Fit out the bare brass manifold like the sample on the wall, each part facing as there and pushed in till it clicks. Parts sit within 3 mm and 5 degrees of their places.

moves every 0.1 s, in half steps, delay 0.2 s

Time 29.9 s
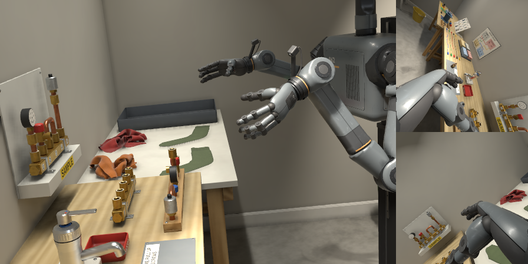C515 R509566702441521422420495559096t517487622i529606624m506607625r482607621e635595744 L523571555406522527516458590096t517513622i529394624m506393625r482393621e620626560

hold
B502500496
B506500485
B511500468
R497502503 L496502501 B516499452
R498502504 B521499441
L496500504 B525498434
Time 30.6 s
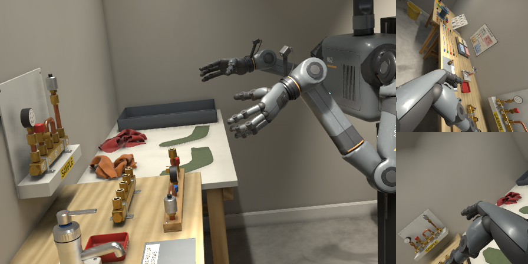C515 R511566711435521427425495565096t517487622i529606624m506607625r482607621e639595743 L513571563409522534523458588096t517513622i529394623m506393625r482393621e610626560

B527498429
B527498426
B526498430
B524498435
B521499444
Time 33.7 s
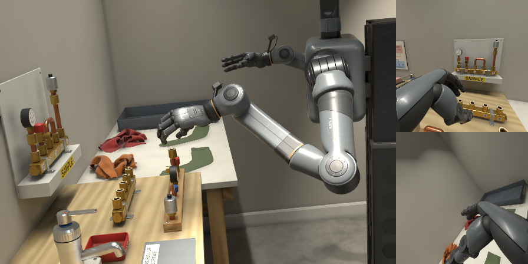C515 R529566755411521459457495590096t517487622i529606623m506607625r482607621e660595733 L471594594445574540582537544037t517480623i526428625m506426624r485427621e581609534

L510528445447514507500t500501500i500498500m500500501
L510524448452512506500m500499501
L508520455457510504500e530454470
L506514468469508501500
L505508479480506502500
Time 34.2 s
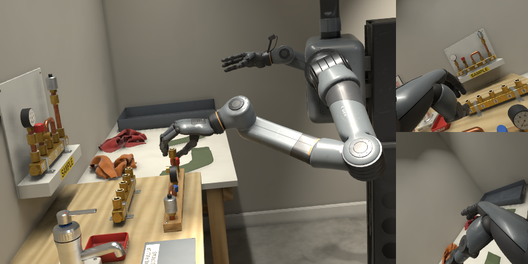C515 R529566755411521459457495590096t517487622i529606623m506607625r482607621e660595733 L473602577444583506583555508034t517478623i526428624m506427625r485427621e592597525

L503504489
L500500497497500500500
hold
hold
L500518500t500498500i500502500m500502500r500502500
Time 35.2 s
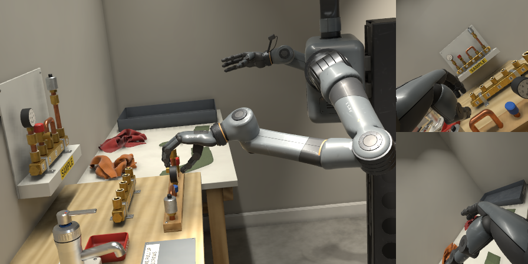C515 R529566755411521459457495590096t517487622i529606623m506607625r482607621e660595733 L473614574444583499583556501031t517477623i526429624m506430625r485431621e596600527

L479550500t500497500i500504500m500505500r500505500
L483532499t500497500i500504500m500505500r500505500
L490516498t500497500i500504500m500506500r500505500
Lt500497500i500504500m500506500r500505500
Lt500496500i500504500m500506500r500505500
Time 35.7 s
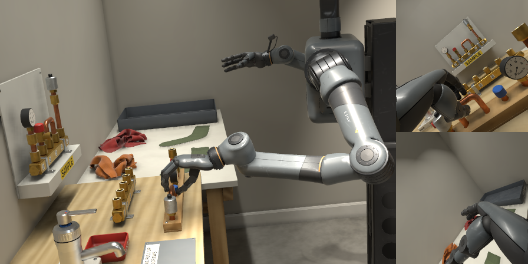C515 R529566755411521459457495590096t517487622i529606623m506607625r482607621e660595733 L469626573443582499582557502020t517472623i525435624m506437625r486437621e595606532

Lt500496500i500504500m500506499r500506500
Lt500501500i500504500m500501499r500506500
Li500504500r501506500
Li500505500r500500499
Li500505500
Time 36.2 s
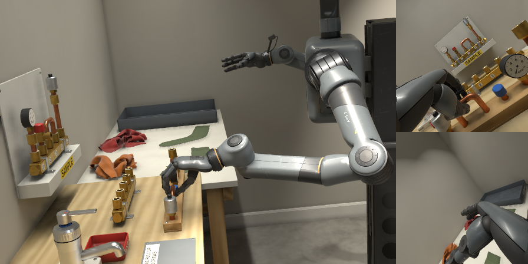C515 R529566755411521459457495590096t517487622i529606623m506607625r482607621e660595733 L469626573443582499582557502013t517471624i525441625m506442625r487444622e595606532

L500500500i500505500
L500486500t500494499i500502499m500501500r500501500
L500468500t501486496i500505497m500503499r500501500
L497446503t502479494i499509496m500505498r500502499
L490430509t502480494i499510496r500503499
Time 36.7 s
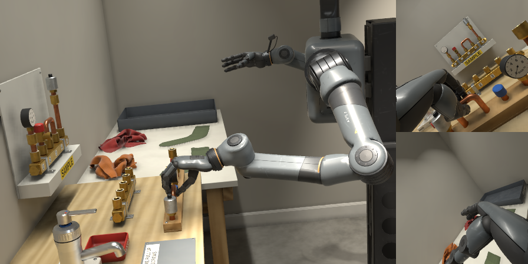C515 R529566755411521459457495590096t517487622i529606623m506607625r482607621e660595733 L469624573443582499582557502012t517471624i524444625m506442624r487444621e594605531

L469430528i499511496m500505498e432478478
L447440548e403488491
L432454559i499512495r500503499
L427466566
L427476569
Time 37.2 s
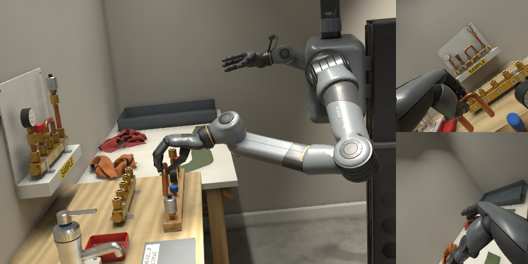C515 R529566755411521459457495590096t517487622i529606623m506607625r482607621e660595733 L461608581443582499582557502008t517468623i524444625m506443624r487444621e575601528

L427480569499500501500
L426484570
L427490569500502500500e412502555
L433496560e428498552
L444500551e445500550
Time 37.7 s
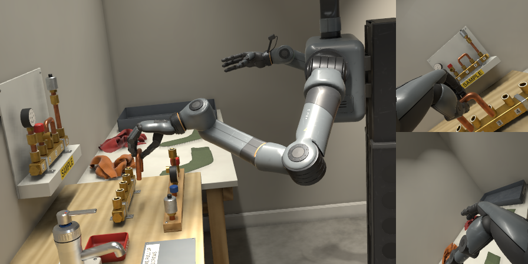C515 R529566755411521459457495590096t517487622i529606623m506607625r482607621e660595733 L441603599443582498582557502008t517468623i524444624m506443624r487444621e548604542

L461506538e464502538
L478510523
hold
L499502501
hold
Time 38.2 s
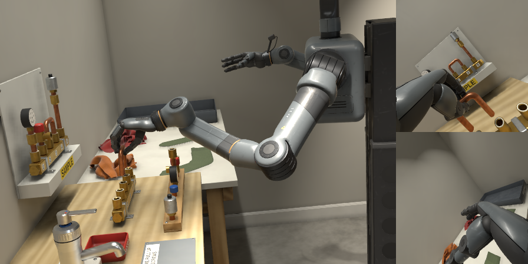C515 R529566755411521459457495590096t517487622i529606623m506607625r482607621e660595733 L429604610444583499583556501008t517468623i524444624m506443624r487444621e539604550

hold
L500506503497502494500
L498512504493502490500
L498516504493502490500
L499518501496500493500
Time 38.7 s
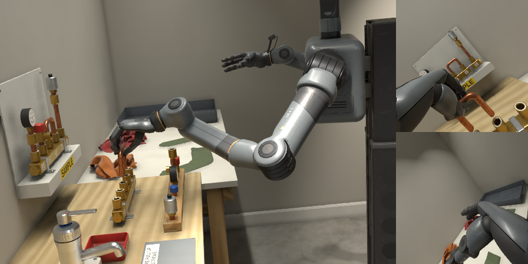C515 R529566755411521459457495590096t517487622i529606623m506607625r482607621e660595733 L429605610447584498585553499008t517468623i524444624m506443624r487444621e538603551

L497518500
L496520498
L499520499
L500516500
hold
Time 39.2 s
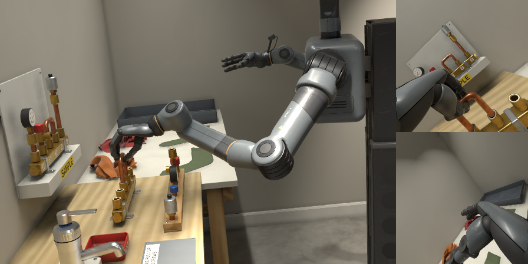C515 R529566755411521459457495590096t517487622i529606623m506607625r482607621e660595733 L429611610449586496586551498008t517468623i524444624m506443624r487444621e538604552

hold
hold
L501510499
L501518499t501486496i499508497m500504498
L500516500t500495499i500503499m500501499r500501500
L500506500t500501500i500499500m500499500r500499500
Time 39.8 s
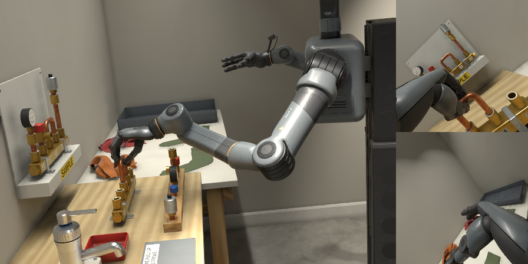C515 R529566755411521459457495590096t517487622i529606623m506607625r482607621e660595733 L429613610449586496586551498008t517468623i524444624m506443624r487444621e539605552

L506494500t500501500i500499500m500498500r500498500
L514484501t500502500i500498500m500498500r500497500
L524488500t500502500i500498500m500497500r500497500
L530498500t500505500i501493500m500493500r499493500
L521514500t500504500i501492499m500493500r499491500
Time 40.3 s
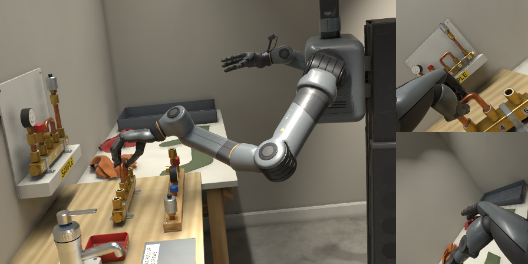C515 R529566755411521459457495590096t517487622i529606623m506607625r482607621e660595733 L431613610449586496586551498014t517471624i525441625m506441624r486442621e541606551

L510526499500500497500t500501500i501495498m500494500e507502493
L503532500500500494500i500498498
L500536500499500493500i500501499
L500540500i500503499m500502500
L500548500499500493500i499506500m500504500
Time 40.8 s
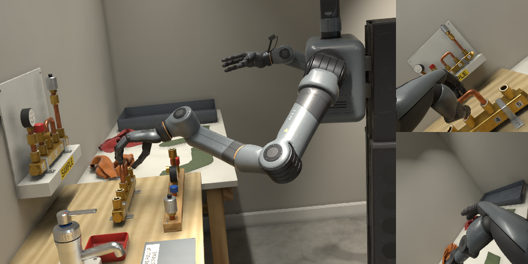C515 R529566755411521459457495590096t517487622i529606623m506607625r482607621e660595733 L434615610449586496586551498030t517474624i526428624m506429625r486433621e542606550

L500548500i499508500m500506500
Li499510499m500509499r500503499
L499546499501500489500i499513499m500511499
Li499514499m500512499r500505499
Li499516498m500513499
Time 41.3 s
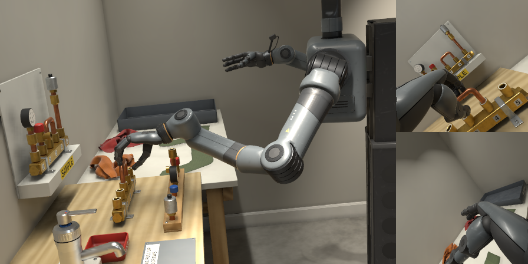C515 R530566755411521459457495590096t517487622i529606623m506607625r482607621e660595733 L434616610448585496585552498033t517474624i526424625m506425625r485430621e543607550

L500546500i498517498m500514499r500505499
Li498518497m500515498
L500546500i498519497m500515497r500505499
L501534499500500492500i498519496m500516497
L501520499500500494500i498519495m500516496
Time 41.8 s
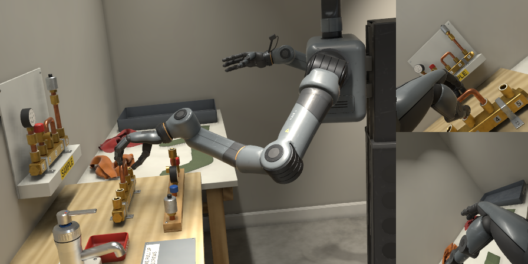C515 R530566755411521459457495590096t517487622i529606623m506607625r482607621e660595733 L434615610448585496585552498030t517474624i526427626m506428626r486432621e543607550

L503510500499500496500i498519495m500516496
L506500500t500503500i499515495m500511496r500497500
L514488501t500507500i499508497m500504497r499490500
L525476501497502494500i500504497m500501497
L536458510483510494500i500498499m500496498r499493500e490472480
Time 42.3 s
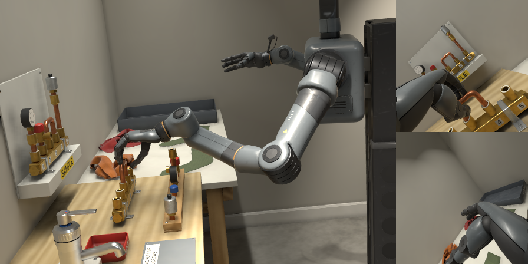C515 R528566755411521459457495590096t517487622i529606623m506607625r482607621e660595733 L433613610448585496585552498023t517475624i525437624m506435625r486434621e542606550

L543440520466520493500i501489502m500490501
L555438534457526491500i501487503m500490502
L569444543452526489500
L580456549451528488500
L585474552451528488500i500498500
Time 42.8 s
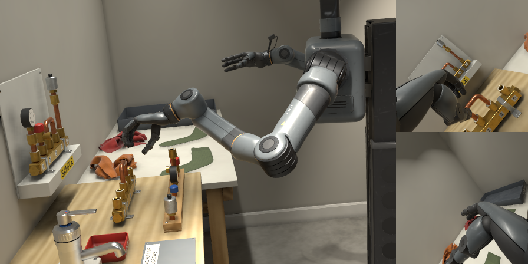C515 R529566755411521459457495590096t517487622i529606623m506607625r482607621e660595733 L448599616452585478586541469037t517481624i526428624m506427624r485426621e537597546

L585498552451528488500
L582518552451528488500e468480524
L570538544455526489500
L556546535462522491500
L536544519475514493500
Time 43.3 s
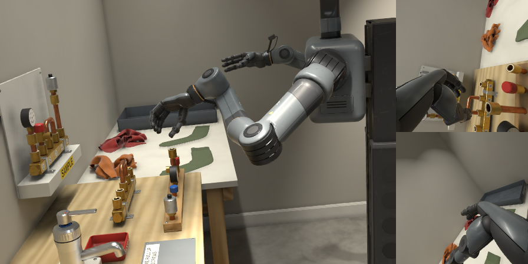C515 R529566755411521459457495590096t517487622i529606623m506607625r482607621e660595733 L468598627451576456577514438039t517481624i526426625m506426624r485426621e528591550

L518532508489506497500
L506520500
hold
hold
hold
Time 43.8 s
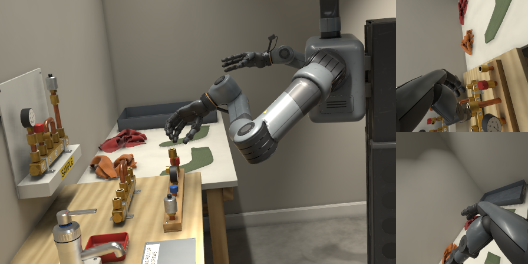C515 R529566755411521459457495590096t517487622i529606623m506607625r482607621e660595733 L475606631450570449572501430039t517481624i526426625m506426624r485426621e528592552

L493508493t500498500r500502500
L487518485499500499500t500492499i500504500m500502500
L480528475t500498500i500501500m500500501
L477532472t500493499i500504500m500502500r500505500
L480528475t500500501i500501500m500502500r500501500
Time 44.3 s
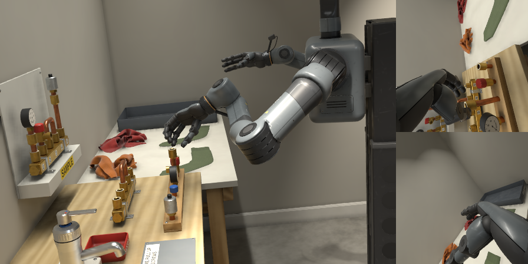C515 R529566755411521459457495590096t517487622i529606623m506607625r482607621e660595733 L471611627451570449572500430033t517476623i526428625m506427625r485427621e530592549

L485520484t500497500i500504500m500506500r500504500
L493510493t500498500i500504500r500504500
Lt500496500i500504500m500505500
L500500500i500504500m500505500r500504500
Lt500497500i500504500m500505500r500504500
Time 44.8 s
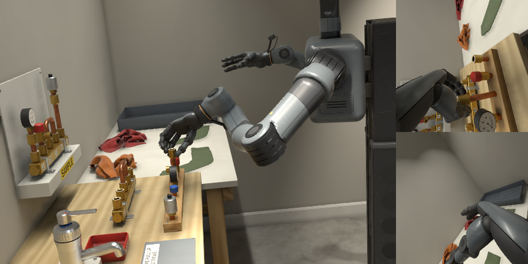C515 R529566755411521459457495590096t517487622i529606623m506607625r482607621e660595733 L469614624450570449572500430024t517473623i525432625m506433625r486433621e532592546

Lt500502500i500502500m500501500r500504500
Lt501493498i500503499m500501499r500504500
Lt501485496i500506498m500503498
Lt502479494i499509497m500505498
L500498500
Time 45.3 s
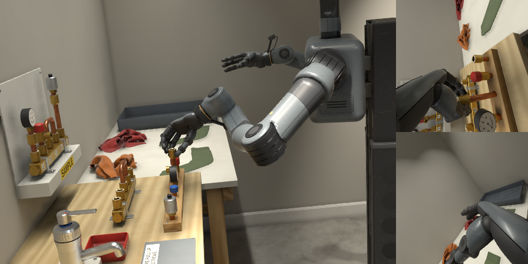C515 R529566755411521459457495590096t517487622i529606623m506607625r482607621e660595733 L469614624450570449572500430021t517472623i525434624m506435625r486438621e532592546

L500486500i499511497m500507498r500501500
L499468501500502500500
L496446501500504500500
L490430504503506500500i499510497m500508497e480470499
L467426508504508499500
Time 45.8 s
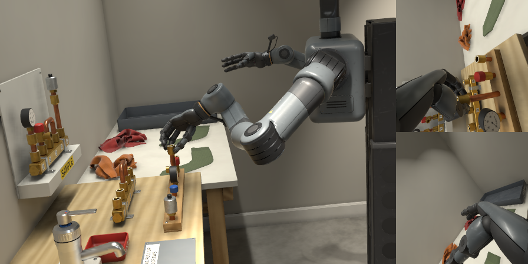C515 R529566755411521459457495590096t517487622i529606623m506607625r482607621e660595733 L468608624450570450571500429019t517470623i525435624m506434625r486440620e531590546

L443430514504512499500
L421444520504514499500
L411456521504514499500
L407466522504514499500
L408474524504514499500
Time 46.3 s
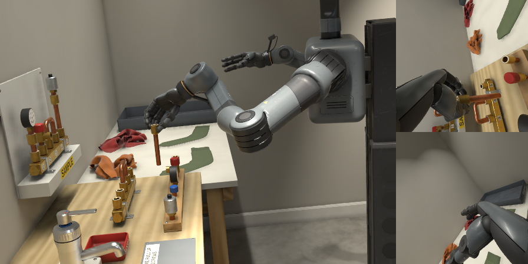C515 R529566755411521459457495590096t517487622i529606623m506607625r482607621e660595733 L450591629446573459562502422019t517470623i525435624m506434625r486440620e523582550

L417484521503514500500
L428492516503512500500
L450502510
L471510507501504501500
L487510504
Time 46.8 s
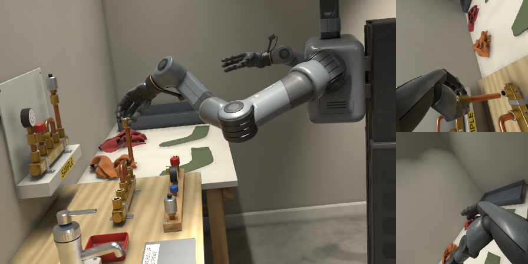C515 R529566755411521459457495590096t517487622i529606623m506607625r482607621e660595733 L432588634443574465555503416019t517470623i525435624m506434625r486440620e517578559

hold
L500500500
hold
L500502500
L506512500
L510522502
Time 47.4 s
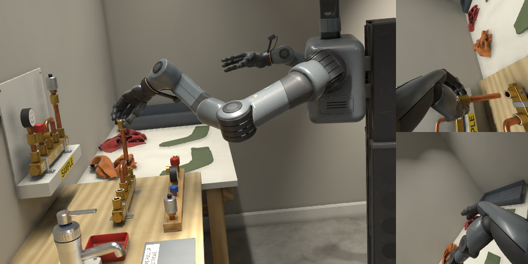C515 R529566755411521459457495590096t517487622i529606623m506607625r482607621e660595733 L430590635442574466554503416019t517470623i525435624m506434625r486440620e517579559

L508528500499500499500
L503528500
L497526500
L492524500e501500499
L494518500e501500499
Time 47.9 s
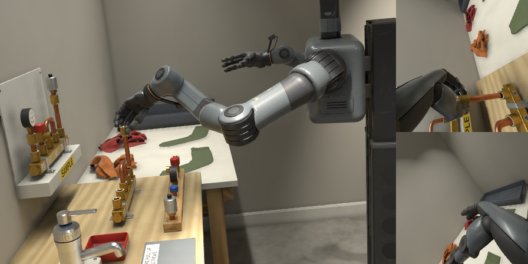C515 R529566755411521459457495590096t517487622i529606623m506607625r482607621e660595733 L431596635443574465554502416019t517470623i525435624m506434625r486440620e519582559

L500512500
L503506500
L503502500
hold
hold
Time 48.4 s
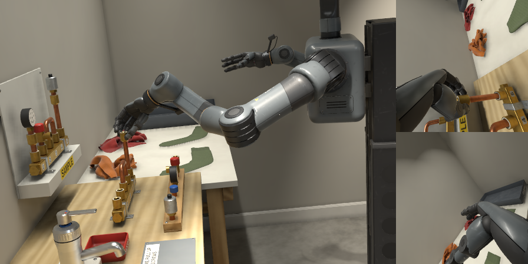C515 R529566755411521459457495590096t517487622i529606623m506607625r482607621e660595733 L431599635443574465554502416019t517470623i525435624m506434625r486440620e519582559

L500510500
L500518500t502487496i499507498m500506497
L500516500t501496499i500502499m500502499
Lt500501500i500499500m500499500r500499500
L500490500t500501500i500499500m500499500r500498500
L501474499t500502500i500498500m500498500r500497500
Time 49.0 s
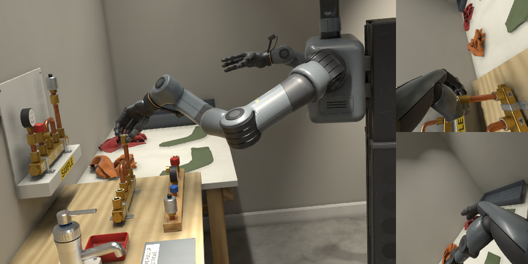C515 R529566755411521459457495590096t517487622i529606623m506607625r482607621e660595733 L431602635443574465554502416020t517471623i525434624m506434625r486440620e519584559

L502462496t500502500i500498500m500498500r500497500
L503462492t500506500i501495500m500494500r499493500
L505474479m500496500r499491500
L507492469
L507506472
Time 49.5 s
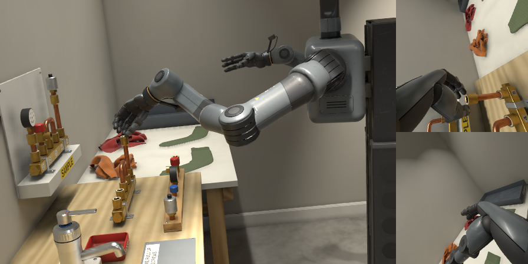C515 R529566755411521459457495590096t517487622i529606623m506607625r482607621e660595733 L431595634442574466554503416029t517475623i526430624m506429625r486434621e519580557

L505514485
L500520494
L499522499499498499500
L499524499499500496500
L499530499
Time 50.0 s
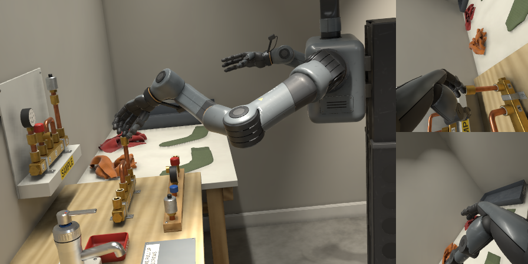C515 R529566755411521459457495590096t517487622i529606623m506607625r482607621e660595733 L432597629442574465554503416033t516478623i526428624m506428625r485428621e521582554

L496540496497500494500i500499501
L495546494496498493500i500498501
L495546494496498490500
Li500497501
hold
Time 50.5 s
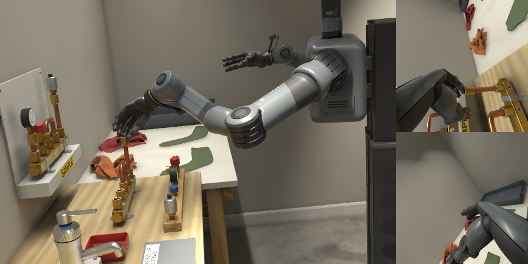C515 R530565755411521459457495590096t517487622i529606623m506607625r482607621e660595733 L432598629442574466554504416033t516478623i526430624m506428625r485428621e522582554

Li500497501
L496544496i500496502
L497530497495500494500
L499516499494500497500
L497504500494500497500i500495501
L499492501t500503501i501493501m500498500r500498500
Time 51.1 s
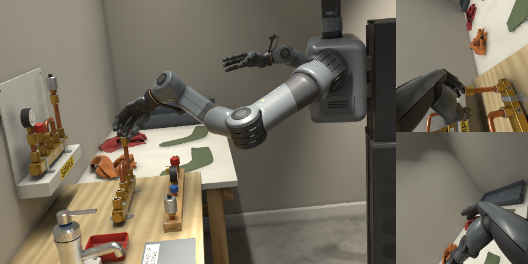C515 R529566755411521459457495590096t517487622i529606623m506607625r482607621e660595733 L432598629442574467554505416033t516478623i526429625m506428625r485428621e522583553

L507484507t500503500i501492500r500497500
L519482515i501493500m500498500
L541498525499500501500
L558516534i500501499
L572534543497502500500i500504499e507520505
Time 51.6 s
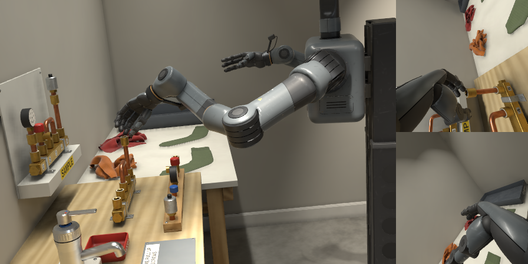C515 R529566755411521459457495590096t517487622i529606623m506607625r482607621e660595733 L437595632443574465554503416041t516481623i526421625m506426625r485425621e521582554

L578542551496502501500
L584548554497502503500
L585550552499502501500i500501500
L584552551497502500500
L581554551497502500500
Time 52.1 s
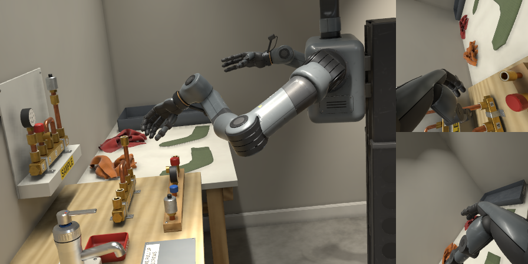C515 R529566755411521459457495590096t517487622i529606623m506607625r482607621e660595733 L457606645441572465553502415039t516481623i526425624m506426625r485425621e523590558

L573552545499502501500
L562548538499502501500
L540538526
L521530514
L508518503
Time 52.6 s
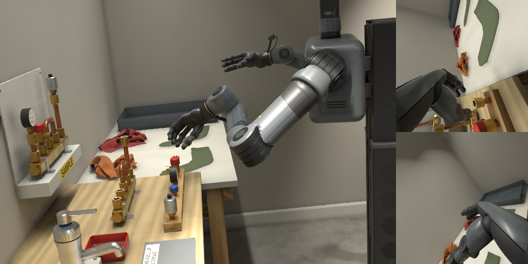C515 R529566755411521459457495590096t517487622i529606623m506607625r482607621e660595733 L475619656439571464552501414039t516481623i526425625m506426625r485425621e526599564

hold
hold
hold
L493508495t500499500m500501499r500503500
L482518489499502501500t501494500i500503500m500503500e499494487
L473530482t500498500i500502500m500502500r500501500e502492482
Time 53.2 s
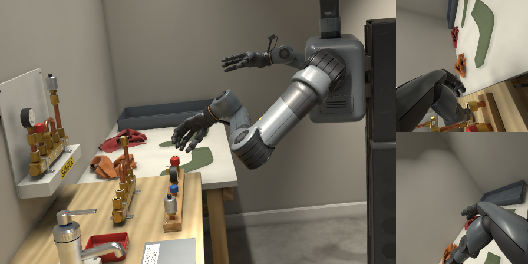C515 R529566755411521459457495590096t517487622i529606623m506607625r482607621e660595733 L476621656440571464551501414039t516481623i526425625m506426625r485425621e527600564

L470534479t500497500m500501500r500504500
L475530482t501492498i500505499m500503499r501506500
L482522486t500497500i500504500m500505500r500504500
L490510495t500497500i500504500r500504500
Lt499500501i500503500m500504500r500504500
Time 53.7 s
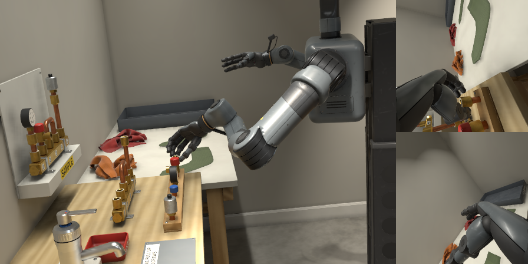C515 R529566755411521459457495590096t517487622i529606623m506607625r482607621e660595733 L469629652439571464551500414029t517474623i526429624m506429624r485432621e528599560

L500500500t500498501i500504500m500505500
Lt500497500m500505500r500504500
Lt500496500i500503500m500505500r500504500
Li500501500m500501499
Lt501489498i500504499m500502499
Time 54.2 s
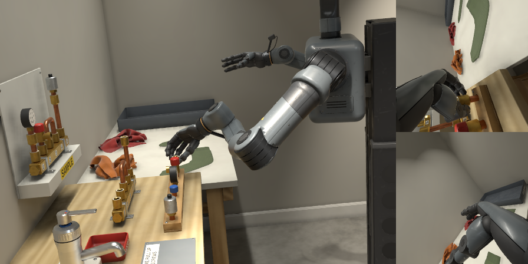C515 R529566755411521459457495590096t517487622i529606623m506607625r482607621e660595733 L469629651439571464551500414022t517473624i525434624m506436625r486437621e528599560

Lt502482495i499508498m500504498
L500498500t502481494i499509497m500506498
L500484500t502481494i499511497m500508497r500501500
L500466500i499512497r500502500
L499444499500502500500
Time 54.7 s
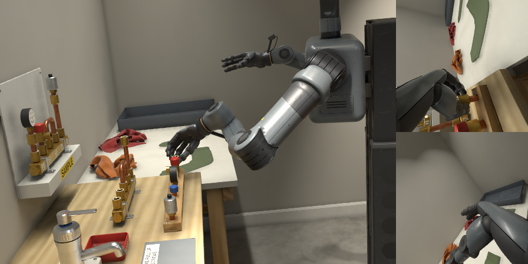C515 R529566755411521459457495590096t517487622i529606623m506607625r482607621e660595733 L469629651439571464551500414019t517470623i525434624m506435625r486439621e528599560

L498424491500506500500
L490412474500510500500
L481412455501512499500
L472422436501514499500e507442434
L467432425501514499500e518436424
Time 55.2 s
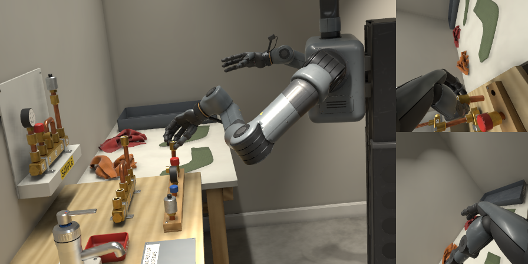C515 R529566755411521459457495590096t517487622i529606623m506607625r482607621e660595733 L467611648437571468546500411019t516470623i525435625m506435625r486441621e526591554

L463444417501514499500
L462454413501514499500
L461464409501514499500
L458474406500512500500
L455484403500512500500
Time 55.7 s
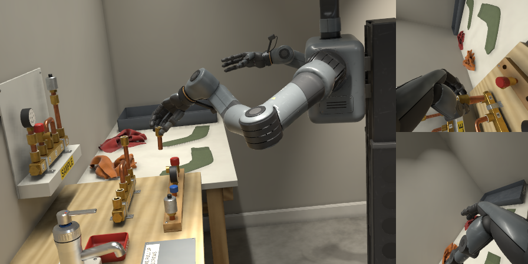C515 R529566755411521459457495590096t517487622i529606623m506607625r482607621e660595733 L458595627434572478533501406019t516470623i525435625m506435625r486441621e535574534

L457492402500514497500
L457500402500514497500
L457506402501514499500
L457514402501512499500
L457520404500512500500
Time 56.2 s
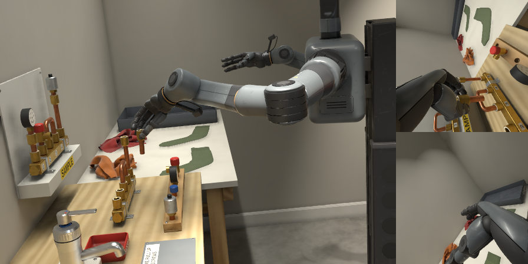C515 R529566755411521459457495590096t517487622i529606623m506607625r482607621e660595733 L446593602433573486521501402019t516470623i525435625m506435625r486441621e547558523

L458530406500514500500
L461536409501514499500
L467540422501512499500
L473540438499510499500
L482534459499508499500
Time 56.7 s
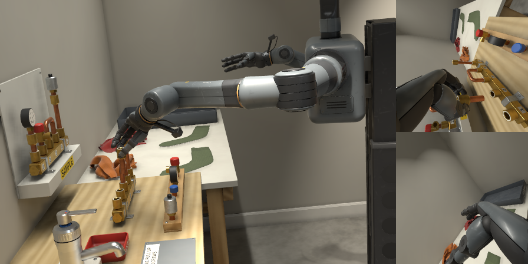C515 R529566755411521459457495590096t517487622i529606623m506607625r482607621e660595733 L434601575432573497508503400019t516470623i525435625m506435625r486441621e549557522

L490524477
L496512490
L500502497
hold
hold
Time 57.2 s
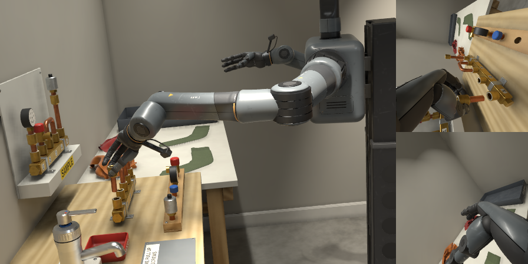C515 R529566755411521459457495590096t517487622i529606623m506607625r482607621e660595733 L431607569432574499504502400018t516470623i525435625m506435625r486441621e547562523

L504514499501500499500
L507528496503500494500
L500532500
L490524507
L493518507t503483495
